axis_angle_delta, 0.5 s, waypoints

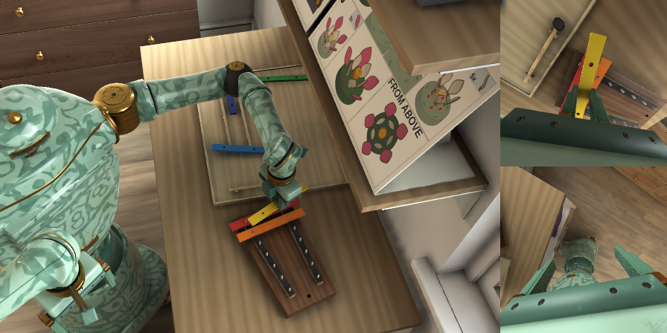R 417 -140 290, 0 0 -100, 0 -100 0, 110. L 518 361 114, 0 0 -100, 96 -27 -1, 21. Base. Camera 867 -208 1206, -35 46 -82, 79 61 0

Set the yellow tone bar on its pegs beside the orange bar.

right position: 0.0 0.0 0.0; rotation: 0.96 -0.27 -0.01 0.1
left position: 3.7 -5.2 -1.5; rotation: 0.00 -0.02 -1.00 11.0; gripper: 0.0
base: 0.0 0.0 0.0
